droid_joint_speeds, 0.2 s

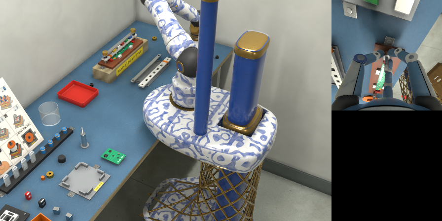R joints 26 62 -56 110 69 52 77, 226 -403 37, 0 1 -100, -96 28 0, 16, tips 0 -16 148, 15 3 146, -10 13 146. Torso joints 579. Base. Camera -530 1265 1275, 37 -67 -64, -87 -48 0

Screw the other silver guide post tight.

[0.00, 0.00, 0.00, 0.00, 0.00, 0.00, 0.00, 0.86, 0.000, -0.008, -0.003, 0.011, 0.004, -0.004, -0.010, 0.004, -0.003, 0.000, 0.000, 0.000, 0.00]
